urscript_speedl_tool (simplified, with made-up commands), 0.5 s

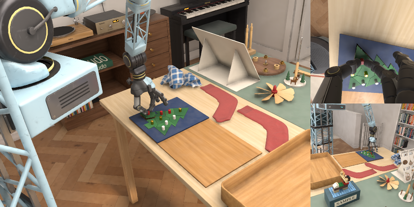R -114 804 1268, 10 99 0, 73 -7 68, 6, tips 0 -15 175, 30 95 176, 0 14 178, -30 94 176. Camera 861, -5 52 85, 100 9 0

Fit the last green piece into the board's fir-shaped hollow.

speedl(in_tool([0.008, -0.002, 0.012, -0.01, -0.02, 0.00]), a=5)
rq_move(255)
set_thumb([0.000, 0.000, 0.000])
set_index([0.000, 0.000, 0.000])
set_middle([0.000, 0.000, 0.000])
set_ring([0.000, 0.000, 0.000])
